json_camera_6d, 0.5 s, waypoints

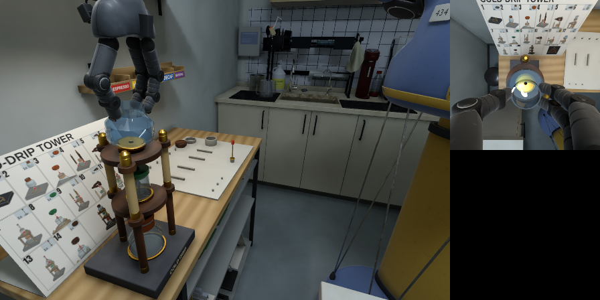R -180 -85 449, -14 88 45, 36 -38 85, 47, tips 0 -35 176, 15 35 178, -15 34 178. Base. Camera 492, 1 -91 -40
{"arm": {"position": [-0.180, -0.085, 0.449], "rotation": [-0.921, -0.281, 0.268, 0.364, -0.379, 0.851], "gripper": 0.047, "thumb": [0.000, -0.035, 0.176], "index": [0.015, 0.035, 0.178], "middle": [-0.015, 0.034, 0.178]}, "base": [0.000, 0.000, 0.000]}

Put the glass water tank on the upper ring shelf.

{"arm": {"position": [-0.189, -0.078, 0.455], "rotation": [-0.935, -0.170, 0.312, 0.354, -0.380, 0.854], "gripper": 0.032, "thumb": [0.000, -0.011, 0.168], "index": [0.015, 0.015, 0.173], "middle": [-0.015, 0.014, 0.173]}, "base": [0.000, 0.000, 0.000]}
